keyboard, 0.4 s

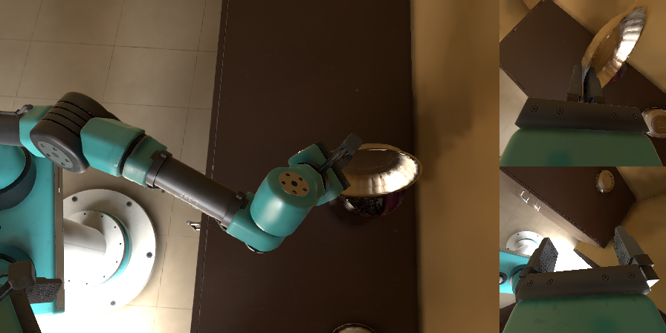R -258 647 -45, 63 77 4, 59 -44 -68, 94. L 165 797 225, 59 60 53, 53 21 -82, 8. Camera 2017, 0 97 25, 100 0 0

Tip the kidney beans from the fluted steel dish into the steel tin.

L> a27 f6 w22 k16 e2 j4 x8
